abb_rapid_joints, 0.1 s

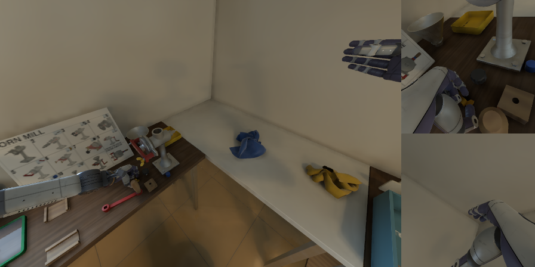R joints 33 59 27 123 -109 72 -76, 483 -368 572, 64 77 -2, 77 -64 -4, 96, tips 15 -12 123, 21 106 124, 4 106 125, -13 107 122, -28 104 102. L joints 76 73 -112 109 35 -23 83, 504 304 11, 2 -35 -94, -100 -7 0, 9, tips 18 -30 106, 18 -64 108, 7 -44 74, -10 -40 66, -21 -39 60. Torso joints 748. Head -2 40. Camera 135 -2 619, 77 -2 -64, -3 -100 0
T_ROB_R: MoveAbsJ [33.4,59.4,27.1,123.2,-108.9,72.3,-76.3], vmax, fine, tool0;
T_ROB_R: g_MoveTo 96.0;
T_ROB_R: Set_thumb [14.9,-12.0,123.1];
T_ROB_R: Set_index [21.1,105.6,124.2];
T_ROB_R: Set_middle [3.9,106.3,125.3];
T_ROB_R: Set_ring [-12.5,106.7,121.6];
T_ROB_R: Set_little [-28.1,104.4,102.2];
T_ROB_L: MoveAbsJ [76.1,72.9,-112.4,109.1,34.8,-23.2,83.2], vmax, fine, tool0;
T_ROB_L: g_MoveTo 8.5;
T_ROB_L: Set_thumb [17.5,-30.2,106.1];
T_ROB_L: Set_index [17.5,-63.8,108.2];
T_ROB_L: Set_middle [6.5,-43.7,74.3];
T_ROB_L: Set_ring [-9.6,-40.1,66.0];
T_ROB_L: Set_little [-21.1,-38.5,59.8];
Set_torso [748.0];
Set_head [-1.6,40.1];

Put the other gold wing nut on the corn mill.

T_ROB_R: MoveAbsJ [33.4,59.4,27.2,123.2,-108.9,72.4,-76.3], vmax, fine, tool0;
T_ROB_L: MoveAbsJ [72.9,71.6,-110.8,107.7,31.0,-22.6,86.4], vmax, fine, tool0;
T_ROB_L: g_MoveTo 8.7;
T_ROB_L: Set_thumb [17.6,-30.2,106.9];
T_ROB_L: Set_index [17.2,-63.8,108.1];
T_ROB_L: Set_middle [6.5,-43.7,74.4];
T_ROB_L: Set_ring [-9.7,-40.6,66.6];
T_ROB_L: Set_little [-20.8,-38.6,59.9];
